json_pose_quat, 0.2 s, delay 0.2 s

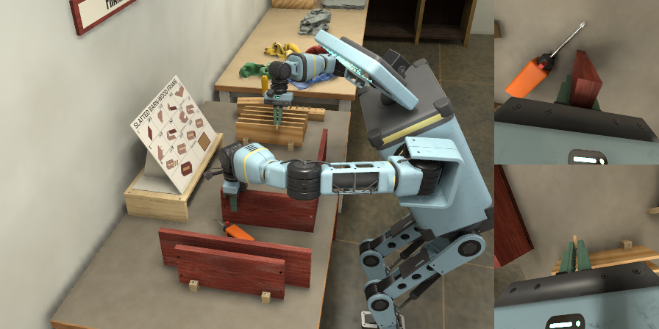R 498 -336 165, 3 23 -97, 99 -14 0, 6. L 628 107 71, 1 0 -100, -13 -99 0, 19. Base. Camera 431 1433 1117, 9 -83 -55, -100 -9 -3
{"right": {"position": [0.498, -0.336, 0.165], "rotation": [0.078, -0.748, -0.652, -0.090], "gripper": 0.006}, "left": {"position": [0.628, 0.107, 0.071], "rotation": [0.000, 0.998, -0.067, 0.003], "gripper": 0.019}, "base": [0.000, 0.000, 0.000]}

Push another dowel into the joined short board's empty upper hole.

{"right": {"position": [0.536, -0.239, 0.164], "rotation": [0.149, -0.734, -0.640, -0.170], "gripper": 0.000}, "left": {"rotation": [0.003, 0.997, -0.071, 0.004], "gripper": 0.000}}
